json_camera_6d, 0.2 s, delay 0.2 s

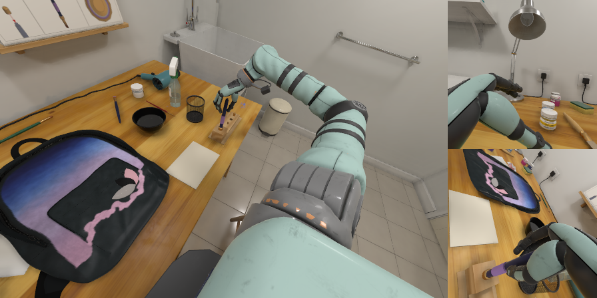R 3 -149 615, -18 63 76, -96 5 -27, 18, tips 13 24 105, 20 55 105, 5 55 105. L -523 445 52, -37 -42 83, 82 28 50, 81, tips 13 10 103, 18 -89 104, 3 -89 105. Base. Head -55 43. Camera 532, 18 -63 -76
{"right": {"position": [0.003, -0.149, 0.615], "rotation": [0.209, 0.774, -0.598, -0.962, 0.053, -0.268], "gripper": 0.018, "thumb": [0.013, 0.024, 0.105], "index": [0.020, 0.055, 0.105], "middle": [0.005, 0.055, 0.105]}, "left": {"position": [-0.523, 0.445, 0.052], "rotation": [0.440, -0.865, -0.239, 0.818, 0.277, 0.504], "gripper": 0.081, "thumb": [0.013, 0.010, 0.103], "index": [0.018, -0.089, 0.104], "middle": [0.003, -0.089, 0.105]}, "base": [0.000, 0.000, 0.000], "head": [-0.960, 0.749]}

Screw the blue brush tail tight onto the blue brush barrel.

{"right": {"position": [0.002, -0.151, 0.614], "rotation": [0.525, 0.711, -0.468, -0.832, 0.311, -0.460], "gripper": 0.018, "thumb": [0.013, 0.024, 0.105], "index": [0.020, 0.054, 0.105], "middle": [0.006, 0.055, 0.105]}, "left": {"position": [-0.524, 0.445, 0.052], "rotation": [0.441, -0.865, -0.239, 0.818, 0.277, 0.504], "gripper": 0.081, "thumb": [0.013, 0.010, 0.103], "index": [0.018, -0.089, 0.104], "middle": [0.003, -0.089, 0.105]}, "base": [0.000, 0.000, 0.000], "head": [-0.959, 0.748]}
